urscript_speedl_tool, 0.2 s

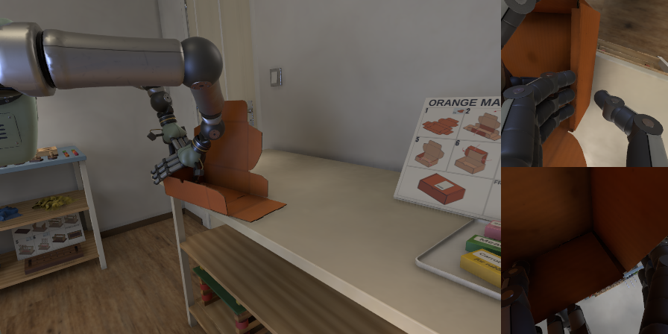R -273 277 1009, -64 73 24, -68 -39 -62, 126, tips 0 -76 145, 23 74 147, 0 74 147, -23 74 146. L -258 240 1069, 26 94 -24, -67 35 66, 22, tips 0 21 145, 23 -19 146, 0 -19 147, -23 -19 147. Base. Camera 326, -2 24 97, 100 7 0

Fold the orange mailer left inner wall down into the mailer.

speedl(in_tool([-0.001, 0.002, 0.001, 0.00, 0.00, 0.00]), a=5) # right
rq_move(17) # right
set_thumb([0.000, 0.000, 0.000]) # right
set_index([0.000, 0.000, 0.000]) # right
set_middle([0.000, 0.000, 0.000]) # right
set_ring([0.000, 0.000, 0.000]) # right
speedl(in_tool([0.002, 0.001, 0.006, 0.00, 0.03, -0.01]), a=5) # left
rq_move(210) # left
set_thumb([0.000, 0.000, 0.000]) # left
set_index([0.000, 0.000, 0.000]) # left
set_middle([0.000, 0.000, 0.000]) # left
set_ring([0.000, 0.000, 0.000]) # left
set_base([0.000, 0.000, 0.00])
